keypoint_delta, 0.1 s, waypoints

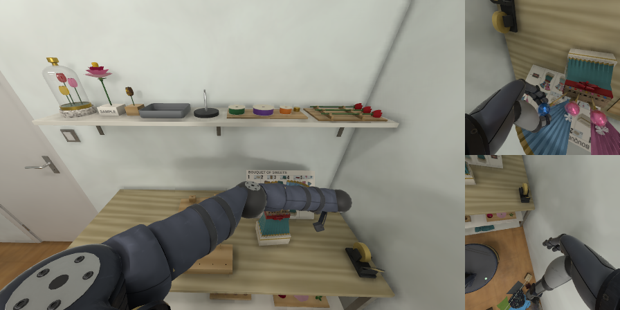R 472 401 -71, -32 91 -28, 69 42 59, 96, tips 15 -12 123, 21 106 124, 4 106 125, -13 107 122, -28 104 102. L 307 549 495, -47 39 79, -66 -75 -2, 24, tips 15 -27 124, 24 -65 125, 6 -68 125, -10 -43 56, -22 -41 51. Base. Head 34 32. Camera 844, 0 52 85, 100 0 0

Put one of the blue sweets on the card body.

R500500500t500500500 L498509499508505501488486500t501480494i498509498m500512495r500500500l501501501 B500500500 E499500
